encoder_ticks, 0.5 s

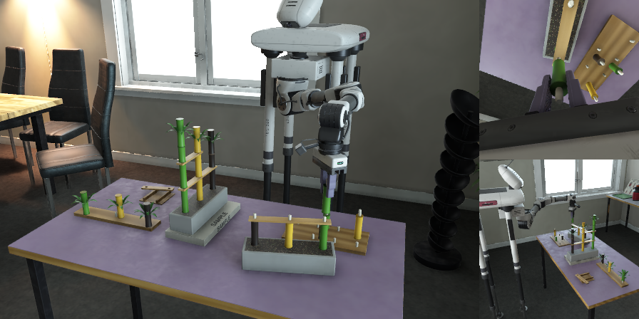R joints -59 105 97 60 73 91 45, 807 318 256, 0 0 -100, -70 -71 0, 22. Torso joints 683. Base. Camera 1891 588 761, -84 -43 -35, -45 89 -1
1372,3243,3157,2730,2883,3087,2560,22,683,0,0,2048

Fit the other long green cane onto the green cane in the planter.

1370,3216,3171,2744,2899,3057,2551,0,683,0,0,2048
